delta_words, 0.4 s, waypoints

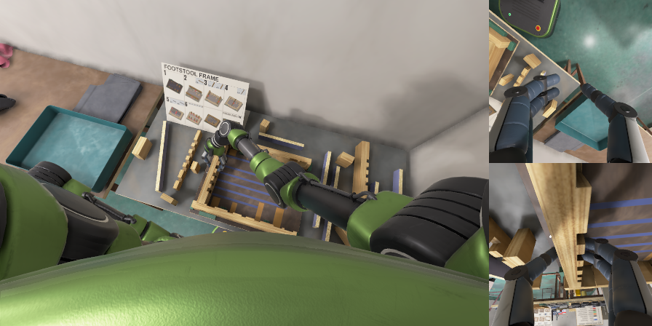R -140 924 343, -10 91 -39, 96 -2 -28, 31, tips 0 -23 145, 12 24 146, -12 24 147. L -501 665 100, 0 100 0, -95 0 -32, 33, tips 0 25 145, 12 -24 147, -12 -24 147. Base. Head 0 69. Camera 1779, 0 93 36, 100 0 0

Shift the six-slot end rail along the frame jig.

R left 1 down 2 tipaway 0 open 9t500495500i500504500m500504500 L left 1 down 1 away 1 open 1t500500500i500500500m500500500 B500500500
